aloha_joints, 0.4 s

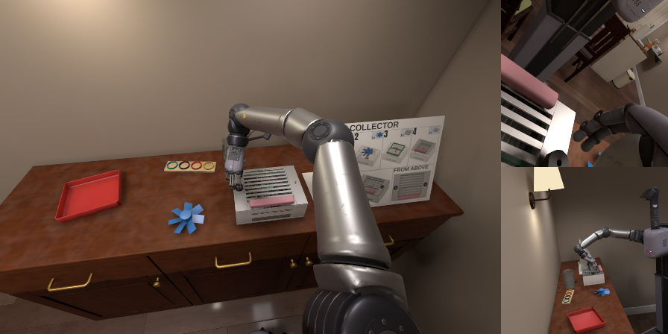R joints 110 41 45 61 149 94 52, 496 -250 984, 0 0 -100, -68 73 0, 35, tips 13 15 105, 20 63 106, 5 63 106, -9 33 55. Torso joints 811. Base. Head -33 46. Camera 119 -47 1486, 58 -38 -72, -55 -83 0
[1.916, 0.721, 0.789, 1.060, 2.603, 1.637, 0.905, 0.43, 0.013, 0.015, 0.105, 0.020, 0.063, 0.106, 0.005, 0.063, 0.106, -0.009, 0.033, 0.055, 0.811, 0.000, 0.000, 0.000, -0.585, 0.798]

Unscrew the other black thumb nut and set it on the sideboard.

[1.862, 0.710, 0.790, 1.038, 2.608, 1.611, 0.878, 0.44, 0.013, 0.015, 0.105, 0.020, 0.063, 0.106, 0.005, 0.063, 0.106, -0.009, 0.033, 0.055, 0.811, 0.000, 0.000, 0.000, -0.584, 0.798]
